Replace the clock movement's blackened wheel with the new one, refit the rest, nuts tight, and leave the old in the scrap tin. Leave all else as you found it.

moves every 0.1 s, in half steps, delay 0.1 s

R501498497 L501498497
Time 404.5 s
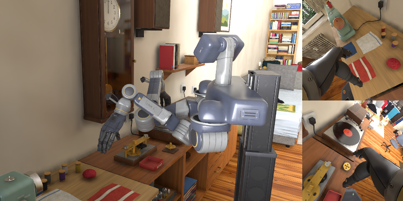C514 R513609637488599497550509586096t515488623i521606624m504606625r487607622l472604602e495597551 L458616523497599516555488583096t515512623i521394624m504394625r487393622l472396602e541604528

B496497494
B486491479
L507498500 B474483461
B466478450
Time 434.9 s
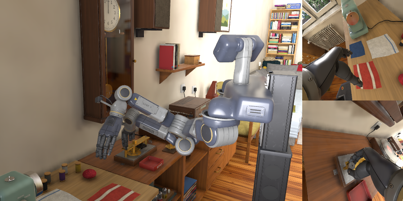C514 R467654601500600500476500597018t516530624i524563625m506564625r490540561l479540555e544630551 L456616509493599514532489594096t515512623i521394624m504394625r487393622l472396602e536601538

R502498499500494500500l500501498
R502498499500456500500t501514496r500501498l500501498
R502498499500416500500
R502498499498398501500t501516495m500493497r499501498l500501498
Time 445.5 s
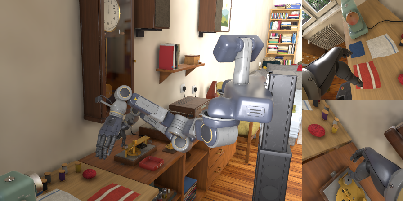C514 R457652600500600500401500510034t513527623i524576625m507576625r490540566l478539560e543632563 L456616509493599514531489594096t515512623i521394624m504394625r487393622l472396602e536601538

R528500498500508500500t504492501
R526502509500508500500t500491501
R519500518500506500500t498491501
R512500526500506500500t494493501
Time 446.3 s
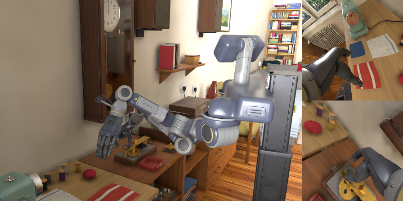C514 R462653605501600499402501519053t515508625i524576625m507576625r490540566l478539560e545634563 L456616509493599514532489594096t515512623i521394624m504394625r487393622l472396602e536601538

R477498498500506500500t501509500
R481496489500506500500t503507500
R487496480500506500500t505505500
R495498474501506502500t507502500
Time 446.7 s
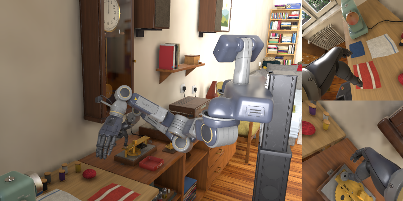C514 R458653606500600499403500523042t509519624i524576625m507576625r490540566l478539560e543632564 L456616510493599514532489594096t515512623i521394624m504394625r487393622l472396602e536601538

R504500473501506502500t507498501
R513500477500506500500t506494501
R522502486500506500500t504492502
R526502495500506500500t501491501
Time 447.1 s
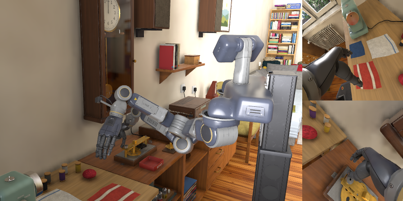C514 R458652601500600500404500528037t518524624i524576625m507576625r490540566l478539560e545634561 L456616509493599514531489594096t515512623i521394624m504394625r487393622l472396602e536601538

R525500505500506500500t499492501
R522500514502506499500t496494500e504502495
R523498513500504500500t495497500
R530498502500502500500t494501500
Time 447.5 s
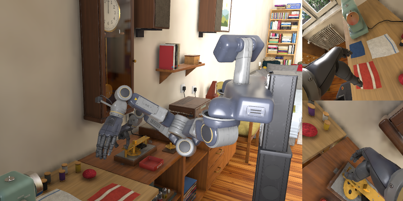C514 R463653602500600500405500532048t519513625i524576625m507576625r490540566l478539560e547636559 L456616509493599514531489594096t515512623i521394624m504394625r487393622l472396602e536601538

R530498494t495502500
R517498493t498503500
Rt500503500
hold
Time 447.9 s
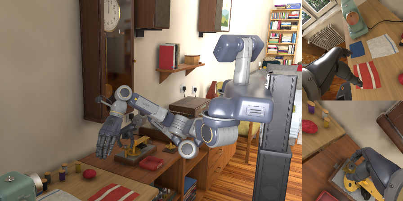C514 R467653602500600500406500533046t514515625i524576625m507576625r490540566l478539560e550638559 L456616509493599514532489594096t515512623i521394624m504394625r487393622l472396602e536601538

hold
hold
Rt501504500i500497500m499497500
Rt501506500i500495500m499495500
Ri500495500
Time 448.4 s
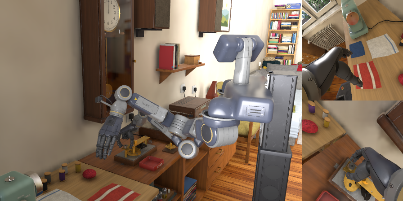C514 R467653602500600500405500533043t514517625i524575625m507575625r490540566l478539560e550638559 L456616509493599514532489594096t515512623i521394624m504394625r487393622l472396602e536601538

R502498499t500505500i500495500m500495500
Rt500505500i500495500m500495500
Rt500505500i500495500m500495500
Rt500505500i500495500m500495500
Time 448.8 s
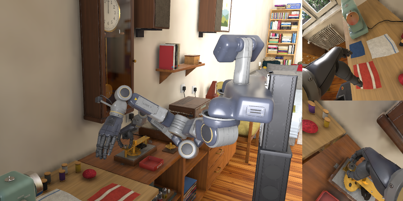C514 R467653602500600500405500533030t515524625i524569625m506569625r490540566l478539560e550638559 L456616509493599514532489594096t515512623i521394624m504394625r487393622l472396602e536601538

Rt500506500i500495500m500495500
Rt500506500i500495500m500495500
Rt500500499i500495500m501500500
Rt500504498i500499499m500499499
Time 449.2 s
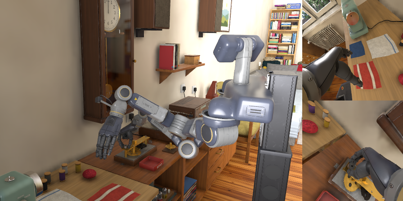C514 R467653602500600500405500533021t515528625i524564626m506564626r490540566l478539560e550638559 L456616509493599514532489594096t515512623i521394624m504394625r487393622l472396602e536601538

Rt500509497i499497498m500497498r500500499l501500499
Rt501514497i499497498m500495498r500500497l501500497
Rt501510498
Rr500500497
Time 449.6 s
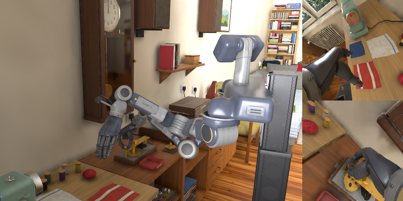C514 R467653602500600500405500533019t515529624i524563625m506564625r490540565l479539559e550638559 L456616509493599514532489594096t515512623i521394624m504394625r487393622l472396602e536601538

Rr500500497l501500497
hold
Rt500509498r500500497
Rr500500497l500500498
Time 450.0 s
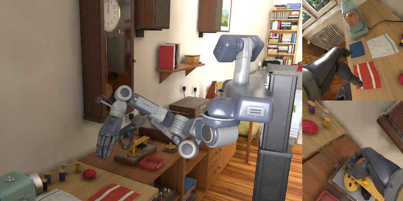C514 R467653602500600500405500533019t516529624i524563625m507564625r490540561l479539555e550638559 L456616509493599514532489594096t515512623i521394624m504394625r487393622l472396602e536601538

R502496499
R507480500
R518464502r500501499l500501499
R551468512
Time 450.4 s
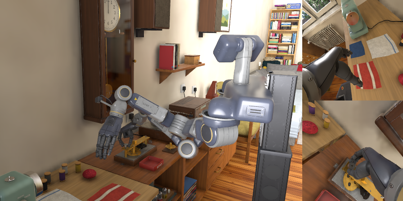C514 R468650602500600500405500533019t516529624i524563625m507564625r491540559l479539553e549637559 L456616509493599514532489594096t515512623i521394624m504394625r487393622l472396602e536601538

R584480521
R602490526t500510497r499501499l500501499
R609494526t500511497i499495499m499494498
R609502526t501512497l500501499
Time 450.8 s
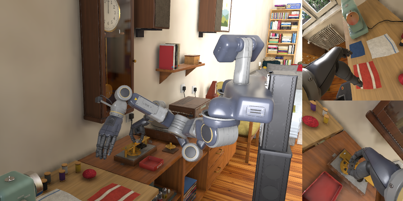C514 R489646607499600500406499533019t515530624i524563625m506564625r490541557l479541552e557644560 L456616509493599514532489594096t515512623i521394624m504394625r487393622l472396602e536601538

R606512525t501512497i499494499r500501499l500501499e549530506
R600532524
R591552521499500498500r500501499
R570574516
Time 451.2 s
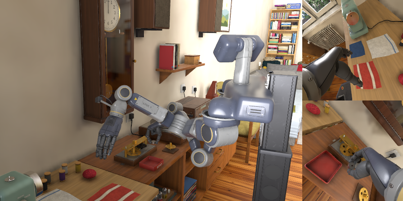C514 R509651612500600500406500533019t516530624i523563625m506564625r490542557l478542551e568649561 L456616509493599514531489594096t515512623i521394624m504394625r487393622l472396602e536601538

R547588509
R528580506
R513562501500502500500
R503544498
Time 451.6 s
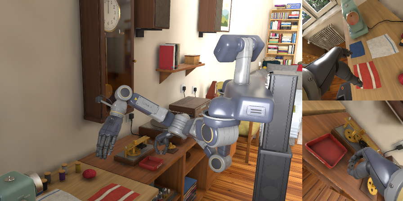C514 R518670614500600500406500533019t516530624i523563626m506564625r490542556l478542551e595656564 L456616510493599514531489594096t515512623i521394624m504394625r487393622l472396602e536601538

R501530497t500510498i500495499r500501500
R501516497t500504499i500498499m500498499
Rt500499500i500501500m500501500r500499500
Rt500498500i499503500m500502500r500499500
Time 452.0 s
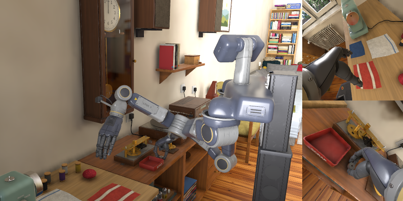C514 R518674614500600500406500534019t515529625i524563625m506565625r490543556l478542551e599656565 L456616510493599514532489594096t515512623i521394624m504394625r487393622l472396602e536601538

Rt500497500i499504500m500503500
Rt500496500i500504500m500504500
Rt500493500i500507500m500506500r500499502l500500502
Rt500495500r500499506l500499503
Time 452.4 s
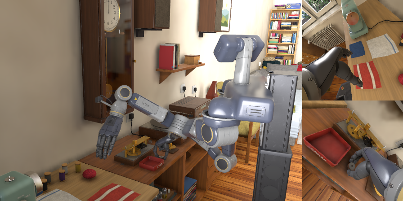C514 R518674614500600500406500534029t515524625i523568626m506569625r490541557l478542551e599656565 L456616509493599514532489594096t515512623i521394624m504394625r487393622l472396602e536601538

Ri500504500l501497504
R502500499l501498505
Rr500500502l500500503
Rr500500502l500500503
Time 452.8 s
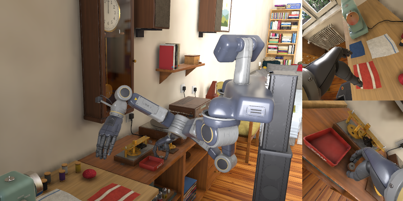C514 R518674614500600500406500534036t515521625i523572626m506572625r490541562l479539556e599656565 L456616509493599514532489594096t515512623i521394624m504394625r487393622l472396602e536601538

Rm501500500r500500502
Rr500500502
Rr500500502l500500501
R502496499l500500501
R502480499500498500500
R499458498503492501500t500501500i500499500m500499500
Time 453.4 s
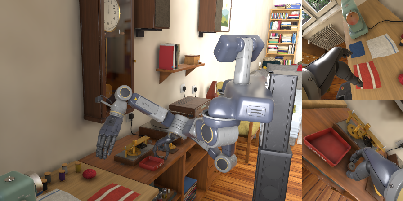C514 R518674614500600500406500534036t515521625i523572626m507572625r490540565l478539559e598656565 L456616509493599514532489594096t515512623i521394624m504394625r487393622l472396602e536601538

R498434497508474504500
R496418498512452507500
R486418500514440507500
R474426501516436509500
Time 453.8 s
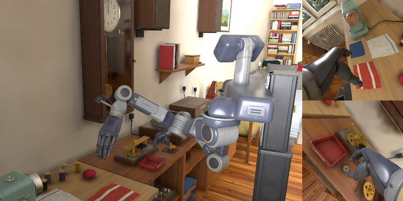C514 R517661614497600504401496514034t515522625i523572626m507571625r490540566l478539559e585655564 L456616509493599514532489594096t515512623i521394624m504394625r487393622l472396602e536601538

R462436501516434509500e394462528
R452446503517434508500e405458534
R438460505518436509500e421458541
R428472507517436511500e435458543
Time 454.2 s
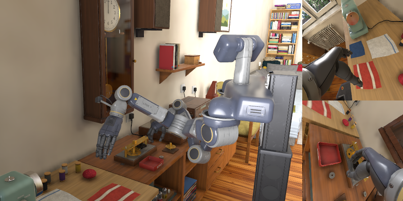C514 R507646615484598513410491458034t515522625i523571626m507571625r490540566l478539559e559645572 L456616509493599514532489594096t515512623i521394624m504394625r487393622l472396602e536601538

R417484509516436509500
R413492510516440509500
R425498507513452508500
R446500505509464506500
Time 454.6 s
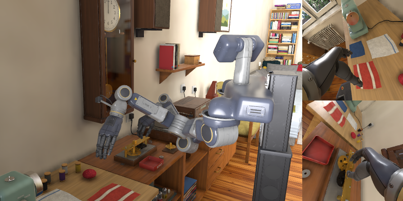C514 R490643618473595514436493424034t515522625i523571626m507571625r490540566l478539559e550637580 L456616510493599514532489594096t515512623i521394624m504394625r487393622l472396602e536601538

R471500500505480504500
R492498498
hold
hold
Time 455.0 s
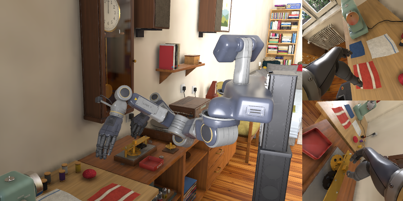C514 R482643619468594513450495413034t515522625i523571626m507571625r490540566l478539559e546633585 L456616510493599514532489594096t515512623i521394624m504394625r487393622l472396602e536601538

R496506501498500489500
R488514503495500474500
R482522505492502462500
R479526504491502458500
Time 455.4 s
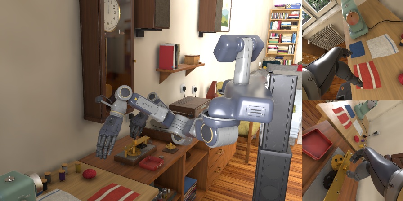C514 R481645619477597511450498414034t515522625i523571626m507571625r490540566l478539559e544630587 L456616509493599514532489594096t515512623i521394624m504394625r487393622l472396602e536601538

R485522503494502466500
R494520502496502479500
R497520499499502491500
R499520498t500505500i500495500m500496500
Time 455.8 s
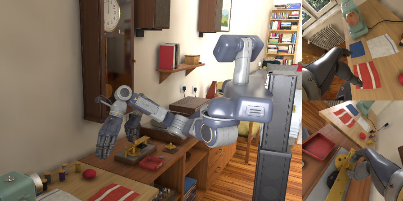C514 R478650620503600505449506414034t515522625i523571626m507571625r490540566l478539559e539621593 L456616510493599514532489594096t515512623i521394624m504394625r487393622l472396602e536601538

R501512497m500495500
Rt500505500i500494500m500495500
Rt500505500i500494500m500495500
Rt500505500i500494500m500495500
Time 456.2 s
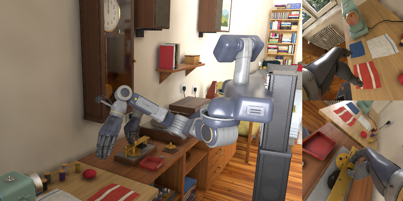C514 R478653620504600506449507414024t515527625i523566626m507566625r490540566l478539559e539622593 L456616510493599514532489594096t515512623i521394624m504394625r487393622l472396602e536601538

Rt500505500i500494500m500495500
Rt500505500i500499500m500495500
R503500498t500504499i500497499m500498499
Rt500510497i499494498m499496498r500500498l501500499
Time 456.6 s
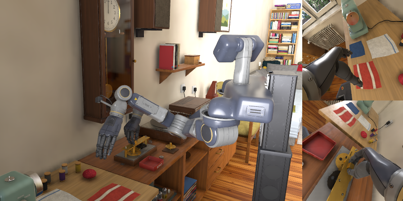C514 R478653620503600506449507414017t515530625i524563626m507562626r490540566l478539559e539622593 L456616509493599514531489594096t515512623i521394624m504394625r487393622l472396602e536601538

Rt501515495i499491497m499494497r500500497l501500497
Rt501516495m499493497
Rt502516495i499490497m500492497r500500497
Rr500500497l501500498
Rl501501498
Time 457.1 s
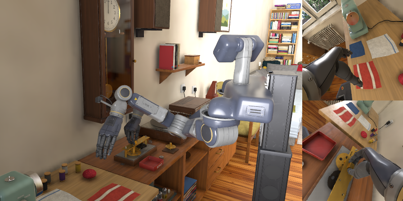C514 R478653620503600506449507414015t515532624i524562626m506562625r490540563l479539556e540622593 L456616510493599514532489594096t515512623i521394624m504394625r487393622l472396602e536601538

Rr500500497l500501498
Rl500500498
R501492497507500496500r500501497l500500498
R499486496513500494500
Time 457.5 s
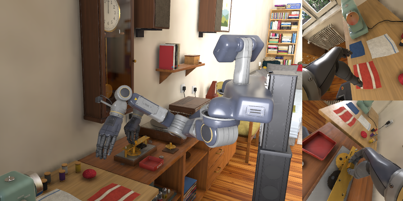C514 R478653620504600506448507415015t515531625i524561626m507561625r490540559l479540554e540622593 L456616510493599514532489594096t515512623i521394624m504394625r487393622l472396602e536601538

R499480496
R502474496t501517494r499501498l500501499
R502472496
R501470497502498499500
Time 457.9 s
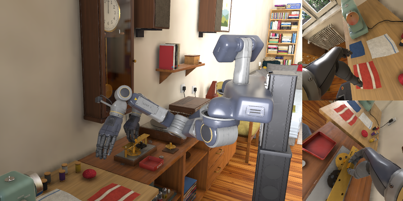C514 R478650620506599511449513415015t516531625i524561626m507561625r490542557l479541552e539621592 L456616510493599514532489594096t515512623i521394624m504394625r487393622l472396602e536601538

R502478499r500502499l500501499
hold
hold
hold
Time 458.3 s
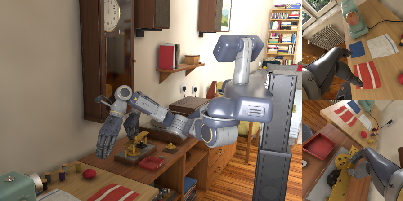C514 R478647620507599512450513415015t515531624i524561626m507562625r490543556l478542551e538619593 L456616510493599514532489594096t515512623i521394624m504394625r487393622l472396602e536601538

R500488493500514500500
R498478487500528500500
R493474464498544501500e497516456
R485476438498554501500e501526432
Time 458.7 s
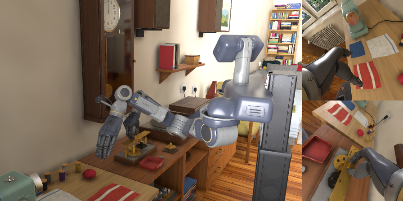C514 R477644618508599510437513423015t515531624i524561626m507561625r490543556l478542551e538620591 L456616510493599514532489594096t515512623i521394624m504394625r487393622l472396602e536601538

R481484414500556500500t503517495e507532423
R477490400500554500500e513532419
R477496400500554500500e518530423
R478502409498556501500e524528428
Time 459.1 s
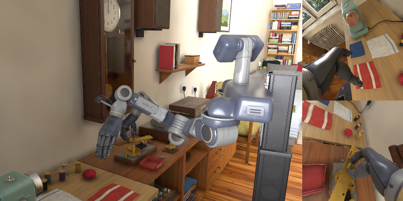C514 R472642599510599505411512456015t515531625i524561626m507561625r490543556l478542551e539627574 L456616509493599514531489594096t515512623i521394624m504394625r487393622l472396602e536601538

R481514421498558501500e529528435
R486526432498562501500
R489540445498562501500
R492552455498562501500
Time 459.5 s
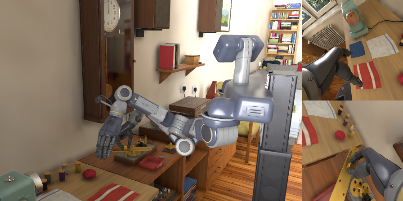C514 R468647583510599499401510500015t515531625i524561626m507561625r490543556l478542551e546634560 L456616509493599514531489594096t515512623i521394624m504394625r487393622l472396602e536601538

R492566467498562501500
R494572477498560501500
R499566488498550501500
R501554494501538502500t503518494i498491497
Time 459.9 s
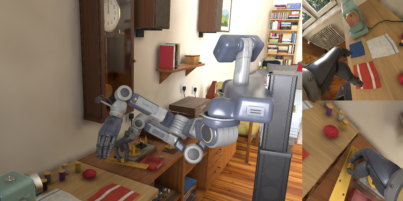C514 R466664576507599493412510547015t515531625i524561626m507561625r490543556l478542551e556641552 L456616509493599514531489594096t515512623i521394624m504394625r487393622l472396602e536601538

R503538498500522500500
R502524499
R503518501
R502518499t502513496i498493498m500495498
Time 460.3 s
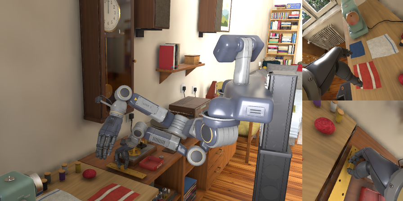C514 R466671576507600493417510555015t516531625i524561626m507561625r490543556l478542551e558642552 L456616509493599514532489594096t515512623i521394624m504394625r487393622l472396602e536601538

R502510499t501504499i499498499m500498499
Rt500499500i500501500m500501500
Rt500498500i501502500m500502500
Rt500497500i500503500m500504500
Rt500496500i500504500m500504500
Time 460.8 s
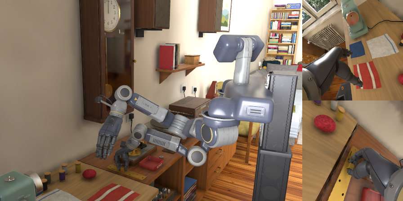C514 R466673576507600493417510555018t516529625i524562626m507563625r490543556l478542551e559643552 L456616509493599514532489594096t515512623i521394624m504394625r487393622l472396602e536601538

Rt500493500i500509500m500508500r500498504l501498502
Rt500495500r500499503l501497503
Ri500507500r500498507l501498506
Rr500499504l500499505
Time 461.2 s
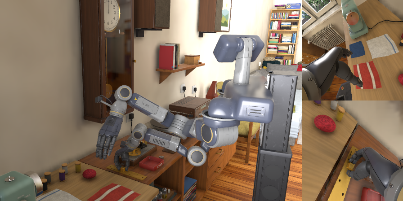C514 R466673576507599493417510555032t515522625i524570625m507570625r490542559l479539553e559643552 L456616509493599514532489594096t515512623i521394624m504394625r487393622l472396602e536601538

Ri499503500
Rr500500502l500500502
Rr500500502l500500502
hold
Rm499500500r500500502
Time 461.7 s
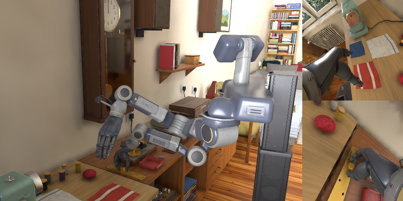C514 R466673576507600493417510555035t515522625i523573625m506571625r490541565l478539559e559643552 L456616509493599514532489594096t515512623i521394624m504394625r487393622l472396602e536601538

Ri501500500
hold
R502496499i501499500r500499501
R502476499501500502500
R503448501t500504500i500496500m501497500
R507422507504496507500t500504499i499499500m501499500e486488490
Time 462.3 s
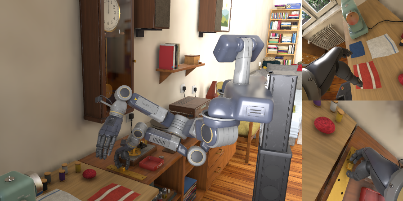C514 R466670576506600493417509555034t515522625i524572625m506571625r490540566l478539559e558643552 L456616509493599514532489594096t515512623i521394624m504394625r487393622l472396602e536601538

R511408519509494513500t500510498i499497499m500496499r500500498l501500499
R519410540513494516500t500503499i500499500m500499500r499500500l501500500
R528422563513494516500t500506499i500496500m500497500r500500499l500500499
R537448584511494517500t499496501i500499501m500500501r500500501l500500501
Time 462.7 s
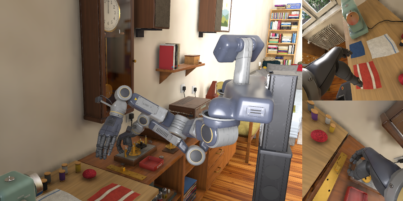C514 R469650583496600501415497552024t516529623i524569625m506568625r490540565l479539559e557642552 L456616509493599514532489594096t515512623i521394624m504394625r487393622l472396602e536601538

R540472596510494515500t500501500m500499500
R541488600511494512500t500496501m500501500
R541496600511494512500
R542500602511496512500
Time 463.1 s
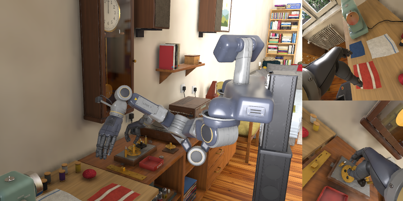C514 R477645604486599508413483547025t515528624i523568626m506568625r490540566l479539559e561645558 L456616509493599514532489594096t515512623i521394624m504394625r487393622l472396602e536601538

R541500600508496512500e513508527
R542502599507496510500e506504527
R540504596508496509500
R533508579511496512500
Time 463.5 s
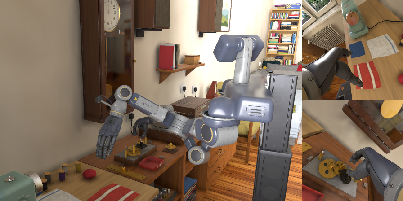C514 R486645627477596514414473543027t515526624i523568626m506568625r490540566l479539560e564648565 L456616509493599514532489594096t515512623i521394624m504394625r487393622l472396602e536601538

R525510555509496513500
R515506526506498508500
R504500507
hold
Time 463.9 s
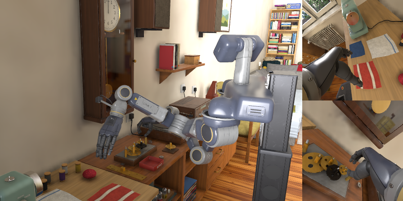C514 R490647638470594518415465539027t515526624i523568626m506568625r490540566l479539560e568650569 L456616510493599514532489594096t515512623i521394624m504394625r487393622l472396602e536601538

R501500497
R501502497499500498500
R496508501495500489500
R489516505488500479500
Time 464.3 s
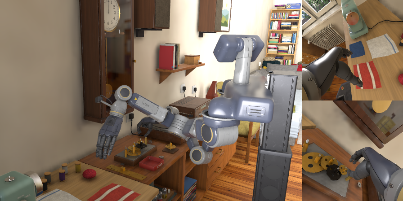C514 R490648638472594517414467539027t515526624i523568626m506568625r490540566l479539560e568650569 L456616509493599514532489594096t515512623i521394624m504394625r487393622l472396602e536601538

R481524511482500469500
R479528512478500464500
R484524508483500471500
R492520503491500482500
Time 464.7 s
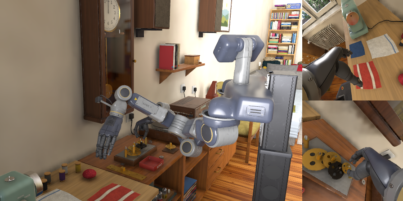C514 R487654640494600503409494542027t515526624i523568626m506568625r490540566l479539560e555643575 L456616510493599514532489594096t515512623i521394624m504394625r487393622l472396602e536601538

R497520499494500492500
R502520499t500504500i500495500m500496500
R502512499t500505500i500494500m500495500
Rt500505500i500494500
